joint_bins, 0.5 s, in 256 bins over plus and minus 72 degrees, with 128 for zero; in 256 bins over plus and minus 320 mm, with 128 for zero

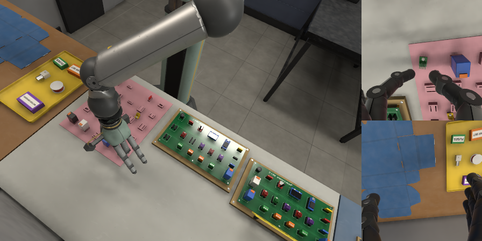R joints -34 136 23 90 -69 37 30, 536 -449 333, 0 0 -100, 0 100 0, 126, tips 0 -75 145, 23 74 147, 0 74 147, -23 74 147. L joints 96 22 -127 75 -61 11 -134, 609 215 59, 1 8 -100, -16 -98 -8, 20, tips 0 20 145, 23 -103 129, 0 -18 147, -23 -98 133. Torso joints 780. Base. Camera 795 484 728, -51 -21 -84, -56 82 13

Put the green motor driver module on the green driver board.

128 128 128 128 128 128 128 255 128 128 128 128 128 128 128 128 128 128 128 128 127 127 128 127 129 128 128 41 128 128 128 128 128 128 128 128 128 128 127 127 128 128 128 128
